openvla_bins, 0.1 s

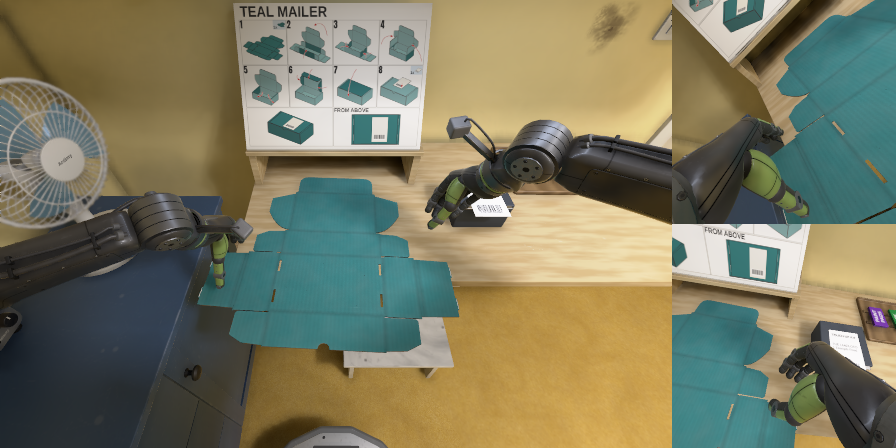R 190 -17 594, -45 71 55, 24 -50 83, 41, tips 15 19 124, 21 75 125, 4 74 125, -12 75 122, -28 77 109. L -218 71 621, -1 74 67, -5 67 -74, 96, tips 15 12 123, 21 -106 124, 4 -107 126, -13 -107 122, -28 -104 102. Base. Head 0 49. Camera 1409, 0 -66 -75

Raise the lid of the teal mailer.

128 131 127 131 131 114 107 128 128 128 128 128 128 128 128 128 128 128 128 128 128 128 128 128 128 128 128 128 255 128 128 128 128 128 128 128 128 128 128 128 128 128 128 128 128 128 128 128 128
